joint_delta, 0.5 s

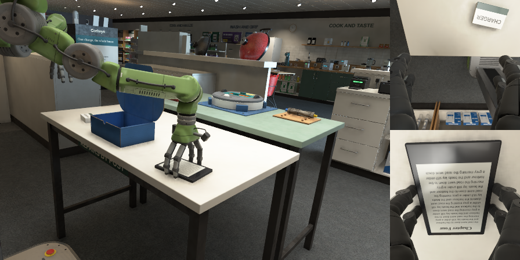R joints 36 -16 66 33 149 100 -75, 410 -436 14, 0 -1 -100, -99 -15 0, 109, tips 18 -63 147, 18 62 147, -18 62 147, -18 -63 147. L joints 38 -39 87 68 64 -153 117, 344 402 205, 0 0 -100, 0 -100 0, 126, tips 18 74 147, 18 -74 147, -18 -74 147, -18 74 147. Torso joints 794. Base. Camera -182 -1032 389, 70 66 -28, 70 -71 7

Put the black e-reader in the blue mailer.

R472430641539425652463485t500514502i500477502m500477502r500524502 L501500500500500500500500
